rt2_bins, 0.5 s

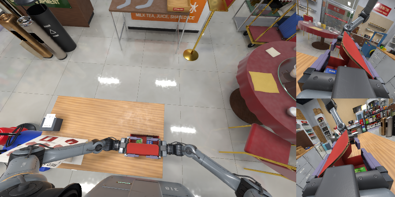R 152 -1 1003, -4 100 -1, 99 4 -16, 94. L 150 68 1002, 2 -100 -1, -99 -2 16, 94. Base. Head 6 69. Camera 216 6 1768, 36 4 -93, 10 -100 0

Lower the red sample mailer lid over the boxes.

0 156 129 106 127 186 128 0 156 129 107 127 188 128 1 128 128 128 128 128
